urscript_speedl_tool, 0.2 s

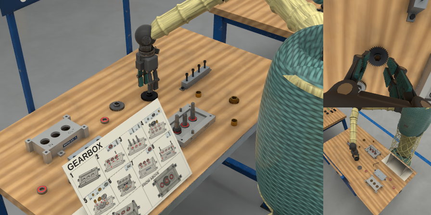R -83 1176 1721, 0 100 0, 67 0 -75, 48. Base. Camera 1242, -1 60 80, 100 2 0

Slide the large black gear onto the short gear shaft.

speedl(in_tool([0.006, 0.000, 0.058, 0.00, 0.00, 0.00]), a=5)
rq_move(168)
set_base([0.000, 0.000, 0.00])
